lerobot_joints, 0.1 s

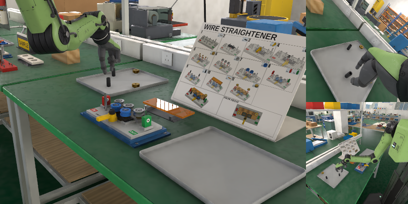R joints 11 7 86 -61 12, 551 -225 77, 0 0 -100, 98 -19 0, 17, tips 15 24 124, 15 70 126, 6 43 74, -10 40 66. Torso joints 851. Base. Camera -648 -693 423, 91 22 -35, 24 -97 1
{"j1.pos": 10.7, "j2.pos": 7.4, "j3.pos": 86.0, "j4.pos": -60.6, "j5.pos": 12.1, "grip.pos": 18, "thumb_x.pos": 15.2, "thumb_y.pos": 23.9, "thumb_z.pos": 124.2, "index_x.pos": 15.3, "index_y.pos": 69.7, "index_z.pos": 125.7, "middle_x.pos": 6.5, "middle_y.pos": 43.0, "middle_z.pos": 74.1, "ring_x.pos": -9.8, "ring_y.pos": 40.2, "ring_z.pos": 66.0, "t1.pos": 851.3, "forward.pos": 0.0, "left.pos": 0.0, "turn_left.pos": 0.0}

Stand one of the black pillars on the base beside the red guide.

{"j1.pos": 11.0, "j2.pos": 7.1, "j3.pos": 84.5, "j4.pos": -59.4, "j5.pos": 11.8, "grip.pos": 18, "thumb_x.pos": 15.1, "thumb_y.pos": 24.0, "thumb_z.pos": 124.2, "index_x.pos": 15.3, "index_y.pos": 68.7, "index_z.pos": 125.2, "middle_x.pos": 6.5, "middle_y.pos": 43.1, "middle_z.pos": 74.3, "ring_x.pos": -9.8, "ring_y.pos": 40.2, "ring_z.pos": 66.1, "t1.pos": 851.2, "forward.pos": 0.0, "left.pos": 0.0, "turn_left.pos": 0.0}
